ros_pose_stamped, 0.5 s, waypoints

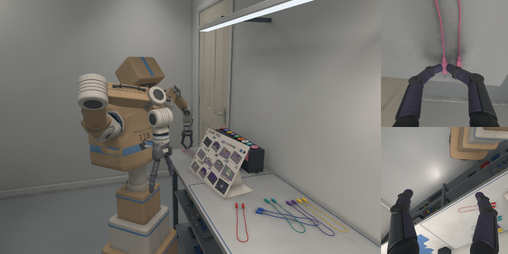R 338 -317 270, 0 0 -100, 0 100 0, 126, tips 0 -74 146, 0 74 147. L -7 698 28, 0 1 -100, -67 -74 0, 4, tips 0 11 144, 0 -10 145. Base. Camera 777 -1081 699, -38 89 -25, 92 39 0
right_pose: {position: {x: 0.3382, y: -0.3173, z: 0.2704}, orientation: {x: 0.000, y: -1.000, z: 0.001, w: 0.001}}
right_gripper: {position: 0.1261}
right_thumb: {thumb_x: 0.0000, thumb_y: -0.0744, thumb_z: 0.1461}
right_index: {index_x: 0.0000, index_y: 0.0737, index_z: 0.1467}
left_pose: {position: {x: -0.0074, y: 0.6975, z: 0.0285}, orientation: {x: -0.933, y: 0.360, z: 0.002, w: 0.003}}
left_gripper: {position: 0.0037}
left_thumb: {thumb_x: 0.0000, thumb_y: 0.0106, thumb_z: 0.1440}
left_index: {index_x: 0.0000, index_y: -0.0097, index_z: 0.1449}
base: {forward: 0.0000, left: 0.0000, turn_left: 0.000}

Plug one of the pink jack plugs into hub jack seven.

right_pose: {position: {x: 0.3377, y: -0.3187, z: 0.2701}, orientation: {x: 0.000, y: -1.000, z: 0.001, w: 0.001}}
right_index: {index_x: 0.0000, index_y: 0.0736, index_z: 0.1468}
left_pose: {position: {x: 0.0599, y: 0.6481, z: 0.1031}, orientation: {x: -0.867, y: 0.479, z: -0.008, w: 0.134}}
left_gripper: {position: 0.0000}
left_thumb: {thumb_x: 0.0000, thumb_y: -0.0223, thumb_z: 0.1220}
left_index: {index_x: 0.0000, index_y: 0.0355, index_z: 0.1080}
base: {forward: 0.0001, left: 0.0001, turn_left: 0.000}
